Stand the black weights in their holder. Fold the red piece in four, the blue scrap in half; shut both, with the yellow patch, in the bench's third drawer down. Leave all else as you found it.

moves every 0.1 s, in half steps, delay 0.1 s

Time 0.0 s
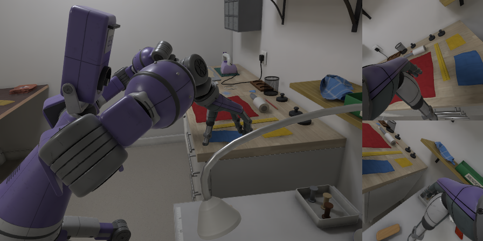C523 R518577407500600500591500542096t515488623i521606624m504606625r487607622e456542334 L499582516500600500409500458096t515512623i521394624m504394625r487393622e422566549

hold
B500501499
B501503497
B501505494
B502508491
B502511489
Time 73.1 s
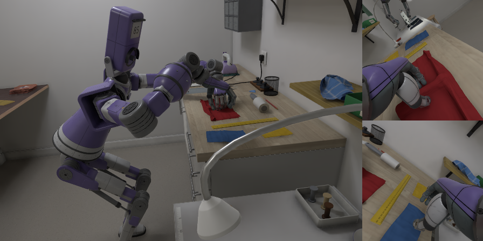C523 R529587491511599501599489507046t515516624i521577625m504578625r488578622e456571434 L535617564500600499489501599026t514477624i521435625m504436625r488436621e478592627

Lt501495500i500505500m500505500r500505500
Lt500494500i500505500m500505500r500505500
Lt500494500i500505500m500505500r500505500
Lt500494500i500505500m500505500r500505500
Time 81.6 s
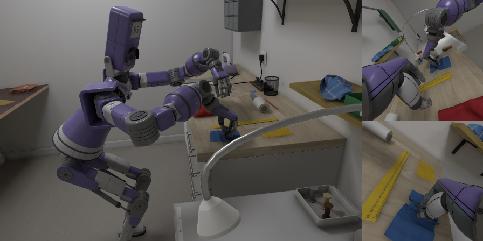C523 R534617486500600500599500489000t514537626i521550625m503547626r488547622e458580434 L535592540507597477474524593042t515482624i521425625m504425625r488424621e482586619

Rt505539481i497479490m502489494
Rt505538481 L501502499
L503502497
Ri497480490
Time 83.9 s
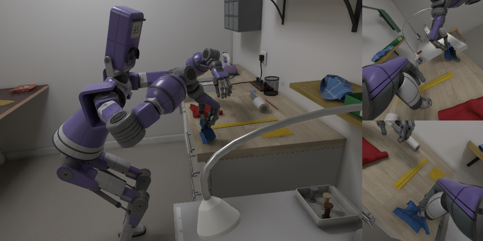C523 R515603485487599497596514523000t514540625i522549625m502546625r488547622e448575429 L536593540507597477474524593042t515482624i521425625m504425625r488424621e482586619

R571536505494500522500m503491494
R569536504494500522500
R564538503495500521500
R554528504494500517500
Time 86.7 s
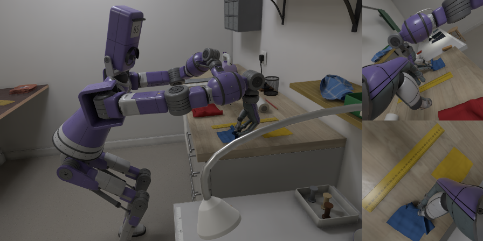C523 R544616486435574485572567517000t514542624i522551626m502547626r488547622e487573475 L536593540507597477474524593042t515482624i521425625m504425625r488424621e482586619

hold
R490486498502500490500
R480470497503502480500
R468454495507502472500e451486398
R461446496508502468500
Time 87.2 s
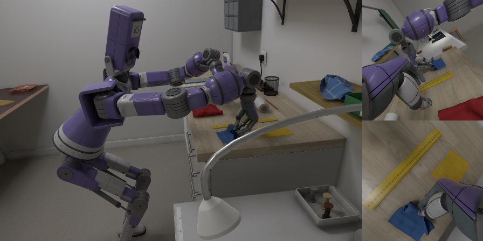C523 R542613486440579486577561517000t514542624i522551626m502547626r488547622e484573466 L536593540507597477474524593042t515482624i521425625m504425625r488424621e482586619

R451442494510502466500
R445446494510502466500
R432456492508502471500
R421470492505502479500
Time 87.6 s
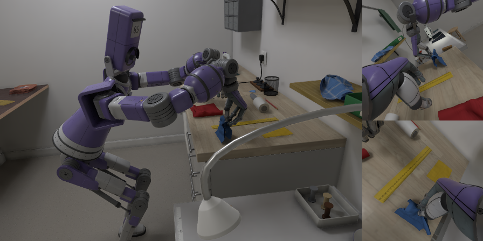C523 R533601485463592491590538519000t514542624i522550626m502547626r488547622e470571446 L536593540507597477474524593042t515482624i521425625m504425625r488424621e482586619

R414484493505502487500
R415494495503502494500
R432500495501502499500
R455502496501500499500
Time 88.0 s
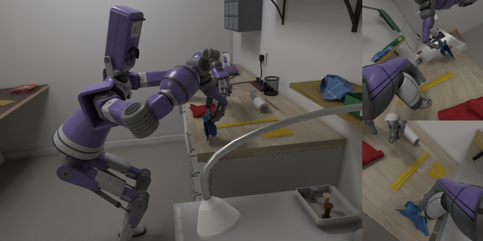C523 R516597484474597495595526519000t514542624i522550626m502547626r488547622e455572433 L536593540507597477474524593042t515482624i521425625m504425625r488424621e482586619

R479502498
hold
hold
hold
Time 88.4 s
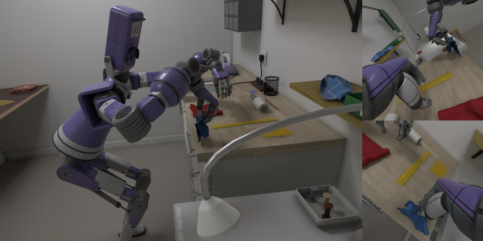C523 R510598484475597495595525519000t514542624i522550626m502547626r488547622e451573430 L536593540507597477474524593042t515482624i521425625m504425625r488424621e482586619

R500500500
hold
hold
hold
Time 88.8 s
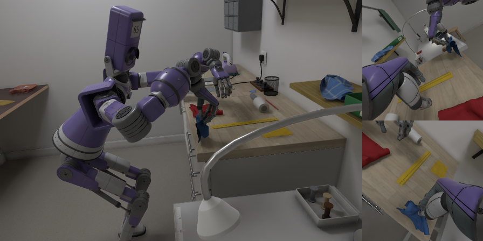C523 R510598484475597495595526519000t514542624i522550626m502547626r488547622e451573431 L536593540507597477474524593042t515482624i521425625m504425625r488424621e482586619

hold
hold
hold
R484502498498500504500
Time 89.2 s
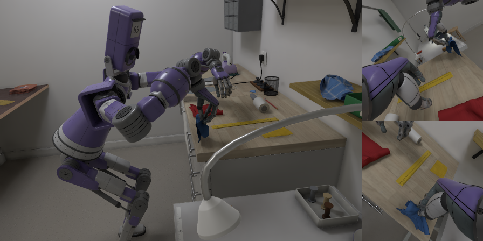C523 R510598484475597495595526519000t514542624i522550626m502547626r488547622e451573431 L536593540507597477474524593042t515482624i521425625m504425625r488424621e482586619

R466504499497500511500e489492494 Le501500501
R442508497497500520500
R425516493495502524500
R427532495495500527500
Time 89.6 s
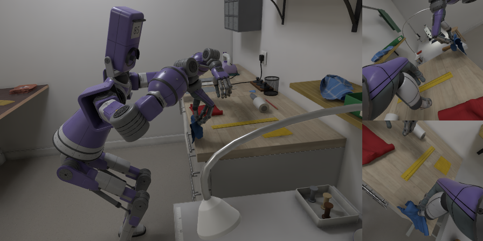C523 R502599483467594493593533518000t514542624i522550626m502547626r488547622e449572430 L536593540507597477474524593042t515482624i521425625m504425625r488424621e482586619

R442550497495500530500
R463564499495500527500
R487564498496500523500
R511550500497500517500
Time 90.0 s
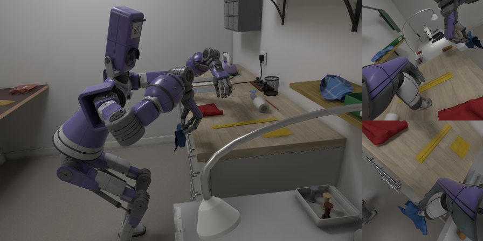C523 R489608482450586490584551516000t514542624i522551626m502547626r488547622e446575428 L536593540507597477474524593042t515482624i521425625m504425625r488424621e482586619

R531532504498500510500
R539514504
R539504504
R541500503e528494518
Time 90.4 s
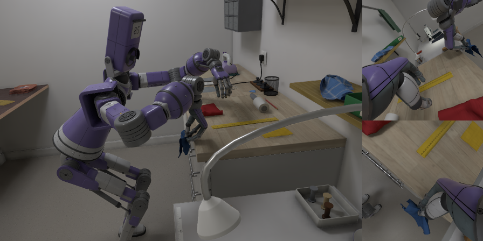C523 R494616483442581489579559516000t514542624i522551626m502547626r488547622e452577431 L536593540507597477474524593042t515482624i521425625m504425625r488424621e482586619

R540500501e522492515
R538500503
R539500504
R541500503
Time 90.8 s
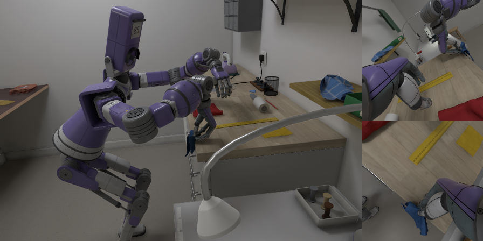C523 R502616483442581489579559516000t514542624i522551626m502547626r488547622e457576434 L536592540507597477474524593042t515482624i521425625m504425625r488424621e482586619

R541498503
R545500504
R551500504
R556500505
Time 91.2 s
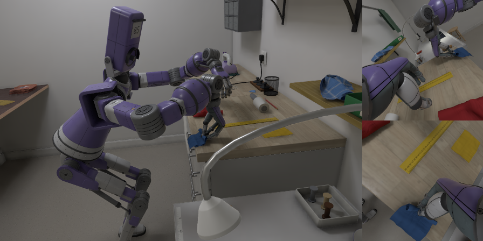C523 R512616484442581489579559516000t514542624i522551626m502547626r488547622e463576439 L536593540507597477474524593042t515482624i521425625m504425625r488424621e482586619

R556500505
R556500505
R556500505e534490539
R548500504
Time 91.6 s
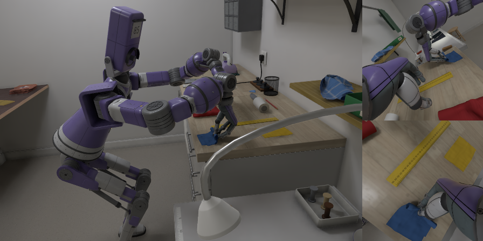C523 R524615485442581489579559516000t514542624i522551626m502547626r488547622e471576447 L536593540507597477474524593042t515482624i521425625m504425625r488424621e482586619

R538500503
R521500502
hold
hold
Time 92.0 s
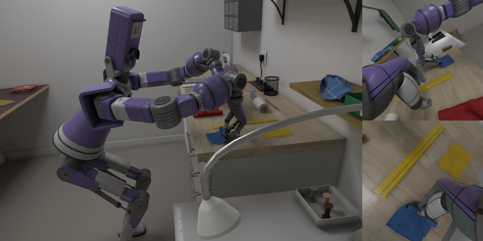C523 R532616486442581489579559516000t514542624i522551626m502547626r488547622e476575453 L536593540507597477474524593042t515482624i521425625m504425625r488424621e482586619

hold
hold
R501500499t505533483r500501500
R504498499t504520490i498489495m502497497r499508501
R506496500502500493500t502495499i499509500m501514500r498520501
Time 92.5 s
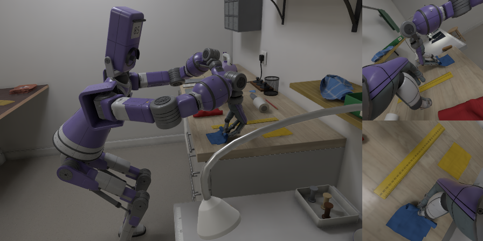C523 R532616485443581489580558516000t514542624i522551626m502547626r488547622e476575453 L536593540507597477474524593042t515482624i521425625m504425625r488424621e482586619

R507496502502500484500t501476501i500524500m500523501r499524500
R507496502504500475500t501471501i499524500m501523500r500520499
R507496502507500469500i499520499m502517499r501510499
R507498502508500465500t500491499m501510499r501507499
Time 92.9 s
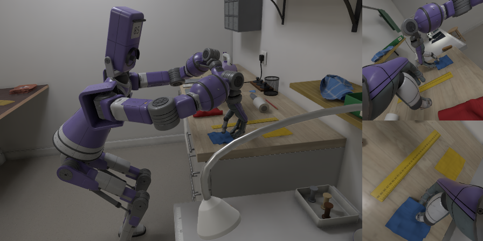C523 R534615486452587490585549516027t515525625i522568626m503568626r487570622e474575449 L536593540507597477474524593042t515482624i521425625m504425625r488424621e482586619

R507502502508500465500i499508500
R508502500507500463500t500501500i500505500m500502500
R507496502508500465500i500501500e460502463
R506474503508500471500i500498500
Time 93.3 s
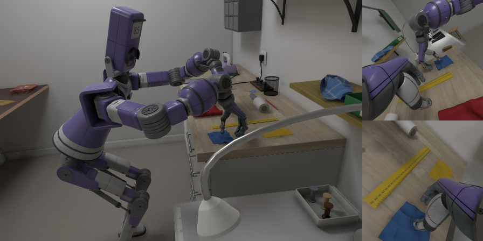C523 R537615486477597495595524519047t515516624i521579625m504577625r487577621e466578441 L536593540507597477474524593042t515482624i521425625m504425625r488424621e482586619

R507450502505500476500
R513434502503500483500i500498500
R523432504503500486500
R551454507502496490500
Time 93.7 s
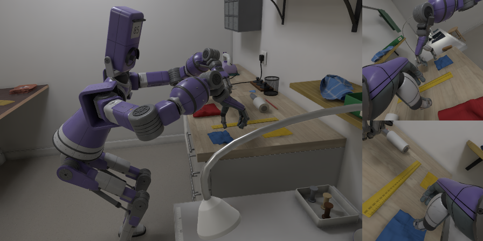C523 R539606487495600499598505519045t515517624i521578625m504577625r487577621e461576437 L536593540507597477474524593042t515482624i521425625m504425625r488424621e482586619

R580484510502494496500
R594506513501494499500
R590518511500496500500
R583524510499496499500
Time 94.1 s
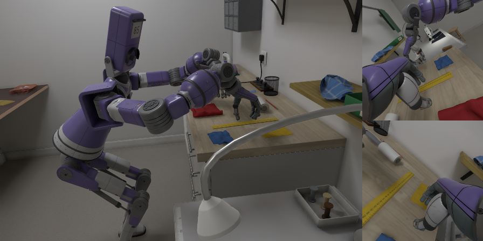C523 R555600489500600501597500523045t515517624i521577625m504577625r487577621e470574446 L536593540507597477474524593042t515482624i521425625m504425625r488424621e482586619

R575526507e541498558
R569528506
R565528505
R554526504
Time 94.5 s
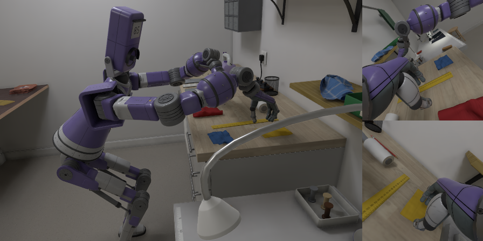C523 R571605490500600500597500524045t515517624i521577625m504577625r487577621e480574459 L536593540507597477474524593042t515482624i521425625m504425625r488424621e482586619

R540520501
R521510499
hold
hold
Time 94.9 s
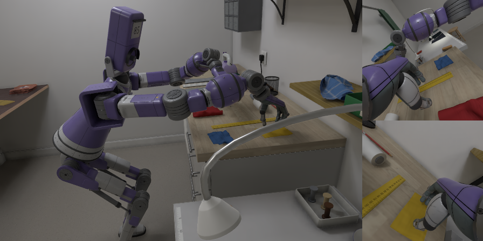C523 R580609491500600500597500524045t515517624i521577625m504577625r487577621e485575470 L536593540507597477474524593042t515482624i521425625m504425625r488424621e482586619

hold
R499508501500510500500
R499518501500520500500
R497526500500522500500
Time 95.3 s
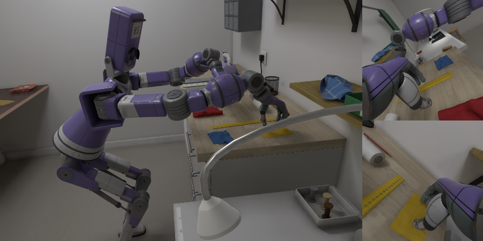C523 R580610491500600500598500521045t515517624i521577625m504577625r487577621e485575470 L536593540507597477474524593042t515482624i521425625m504425625r488424621e482586619

R497532500500522500500
R497534500500514500500
R497528500
R500516500
